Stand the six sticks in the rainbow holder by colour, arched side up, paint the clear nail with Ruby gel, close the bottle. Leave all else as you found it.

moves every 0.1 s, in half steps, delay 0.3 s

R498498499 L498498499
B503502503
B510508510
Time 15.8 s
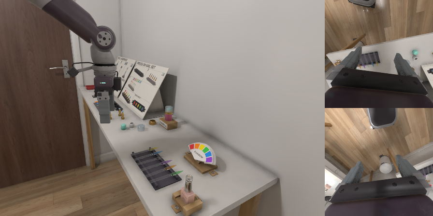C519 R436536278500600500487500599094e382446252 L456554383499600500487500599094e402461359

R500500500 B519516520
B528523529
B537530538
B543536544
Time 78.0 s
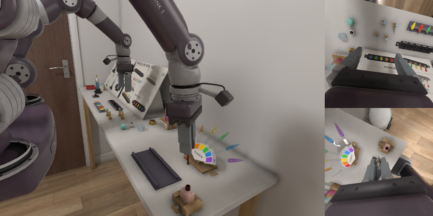C519 R517557344511599499455504411017e462453329 L452554475499600499450500587094e410462432

R495510606501488478500
R497514606501488478500e500520563
R503516605500488477500e502528564
R514522604500486477500e505540566
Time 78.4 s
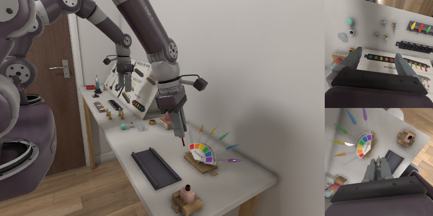C519 R515557367528596499464509407017e458454339 L452554475499600499450500587094e410462432

R523526595500486477500e508548562
R528522569501488476500e508540549
R528516539501488478500e509528532
R518508516501492486500
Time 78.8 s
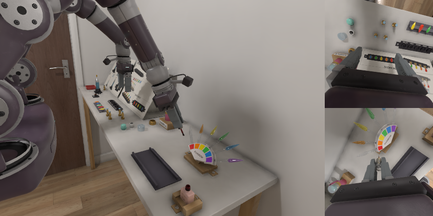C519 R517562392544590501476513404017e458461353 L452554475499600499450500587094e410462432

hold
hold
hold
hold
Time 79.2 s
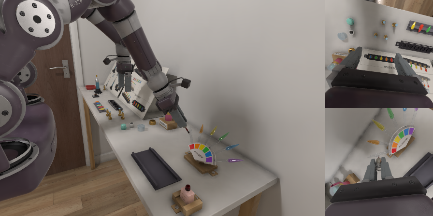C519 R522565400555583504484516403017e460467360 L452554475499600499450500587094e410462431

hold
hold
R499500494
hold
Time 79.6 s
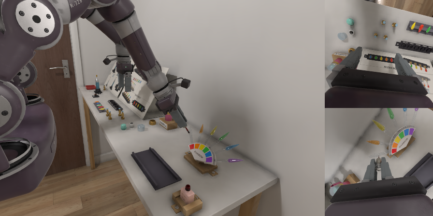C519 R522565400555583505484516403017e460467361 L452554475499600499450500587094e410462432

R500498497
hold
hold
R504502498
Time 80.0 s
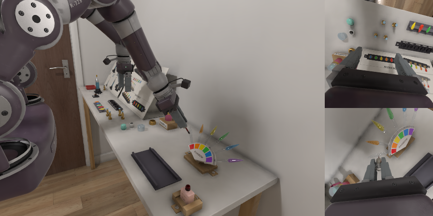C519 R522565400555583504484516403017e460467360 L452554475499600499450500587094e410462432

R507504500499502502500
R506504505
R504500508
R501496508
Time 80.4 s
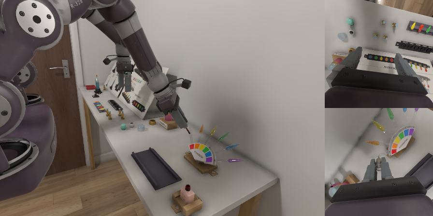C519 R523565400555583504484516403017e460467361 L452554475499600499450500587094e410462432

R501494508
R500494513
R499492517
R499490517
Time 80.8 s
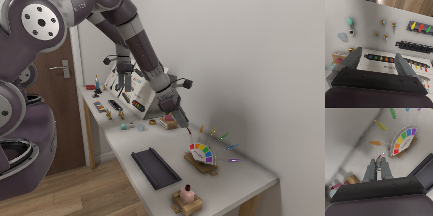C519 R524566402555584503483515403017e461469362 L452554475499600499450500587094e410462432

R501490516
R499492517
R500492520
R501492521
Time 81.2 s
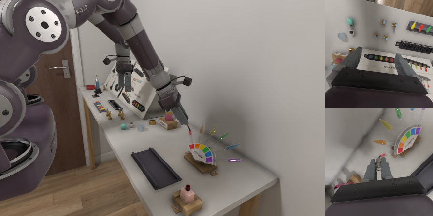C519 R524564406555584503483515403017e461469363 L452554475499600499450500587094e410462432

R501492518503500500500
R499488512
R493486500
R491492473
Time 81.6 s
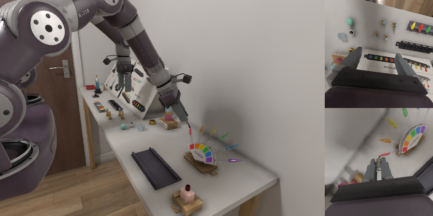C519 R524563410554584503483515403017e461471365 L452554475499600499450500587094e410462432

R494504448
R500516440
R503520447
R503516470
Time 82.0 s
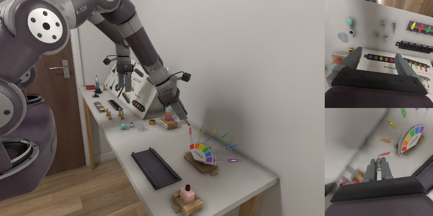C519 R523561408555583505483516403017e460469364 L452554475499600499450500587094e410462432

R503510490
R502504504
R501500508
R501496508
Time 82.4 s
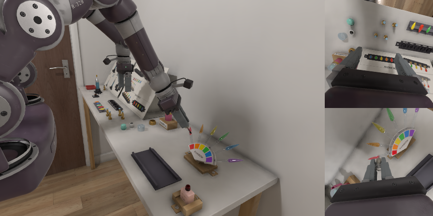C519 R524565400555584504483516403017e461467360 L452554475499600499450500587094e410462432

R501492508
R500492513
R499492517
R499492517
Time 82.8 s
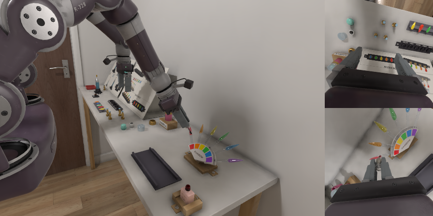C519 R524565402555584504483516403017e461469361 L452554475499600499450500587094e410462432

R499490517
R499492517
R498494519
R499494522
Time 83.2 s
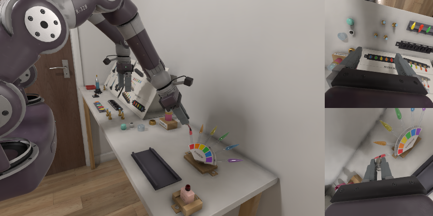C519 R524564405555584504483516403017e461469363 L452554475499600499450500587094e410462432

R497492520
R495488514
R492486504500500500500
R493488500
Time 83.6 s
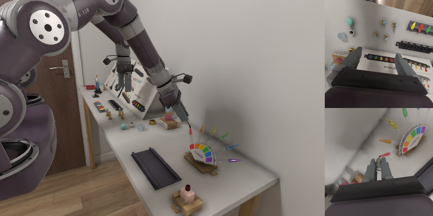C519 R524563410555584504483516403017e461470365 L452554475499600499450500587094e410462432

hold
hold
hold
R481486463501506508500
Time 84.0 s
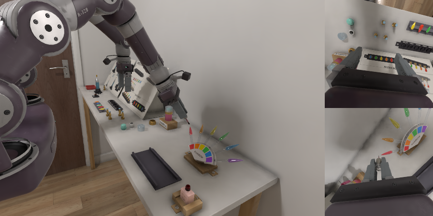C519 R523561412555584504483516403017e460470365 L452554475499600499450500587094e410462432

R464474425504512515500
R465474403504516518500
R479482396501518521500
R488490393501518521500
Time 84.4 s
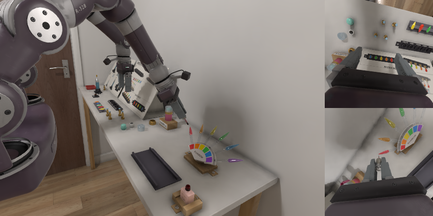C519 R521559407552586503480516403017e459468364 L452554475499600499450500587094e410462432

R494494395501516521500
R495496394501516521500
R498496393501518521500
R501498393503518520500
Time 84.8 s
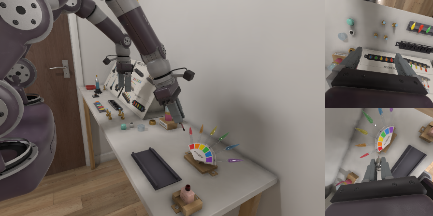C519 R516556386539592500466515407017e457458351 L452554475499600499450500587094e410462432

R503502394503516520500
R503506394501516518500
R504510395501516518500
R506516396503516520500
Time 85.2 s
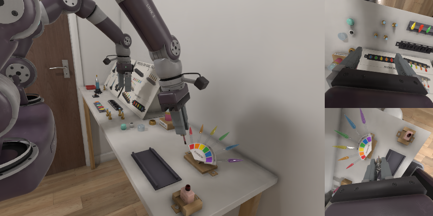C519 R516556367527596499455512411017e459454339 L452554475499600499450500587094e410462432

R507522402503516520500
R502526428501518518500
R499526459501516518500
R499514482500510513500
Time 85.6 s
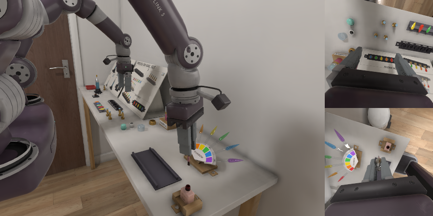C519 R517559343511599500443506418017e463453329 L452554475499600499450500587094e410462432

R498504493
hold
hold
hold
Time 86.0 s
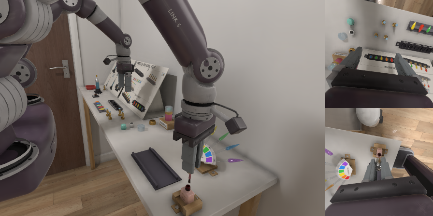C519 R518563335500600500435500424017e470457325 L452554475499600499450500587094e410462432

hold
hold
R499498502
hold
